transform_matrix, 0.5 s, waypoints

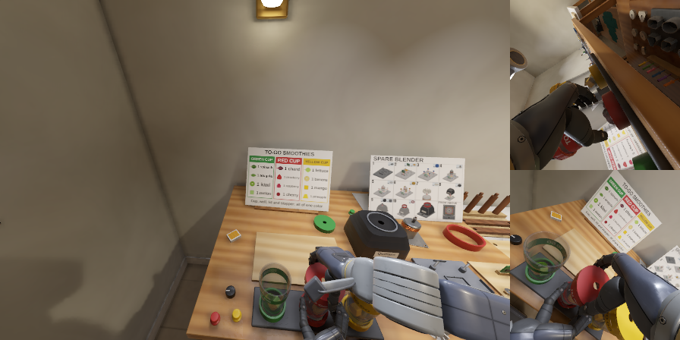R 363 -137 164, 1 0 -100, 99 17 1, 83, tips 15 -1 125, 25 96 125, 6 98 125, -10 43 56, -22 42 51. L 354 -141 66, 98 -3 -17, 3 100 0, 58, tips 14 -8 125, 22 -80 125, 5 -83 124, -12 -85 122, -26 -86 109. Base. Camera 122 9 614, 86 8 -50, 9 -100 0
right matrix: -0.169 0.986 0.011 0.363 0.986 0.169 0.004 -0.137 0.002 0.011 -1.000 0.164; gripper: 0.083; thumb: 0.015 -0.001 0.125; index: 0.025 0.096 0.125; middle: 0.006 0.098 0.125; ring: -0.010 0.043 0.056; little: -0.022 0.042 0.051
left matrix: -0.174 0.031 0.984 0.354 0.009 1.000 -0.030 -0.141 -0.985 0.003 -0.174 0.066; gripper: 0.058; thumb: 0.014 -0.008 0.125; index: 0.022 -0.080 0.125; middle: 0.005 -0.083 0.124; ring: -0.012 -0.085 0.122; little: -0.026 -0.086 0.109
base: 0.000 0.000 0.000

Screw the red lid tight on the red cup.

right matrix: -0.122 0.993 -0.001 0.362 0.993 0.122 0.002 -0.140 0.002 -0.001 -1.000 0.162; gripper: 0.065; thumb: 0.026 0.062 0.113; index: 0.020 0.059 0.122; middle: 0.004 0.064 0.120; ring: -0.011 0.042 0.057; little: -0.021 0.041 0.052
left matrix: -0.176 -0.010 0.984 0.349 0.001 1.000 0.010 -0.139 -0.984 0.003 -0.176 0.067; gripper: 0.086; thumb: 0.014 0.007 0.123; index: 0.022 -0.099 0.125; middle: 0.004 -0.101 0.125; ring: -0.012 -0.101 0.122; little: -0.027 -0.099 0.105
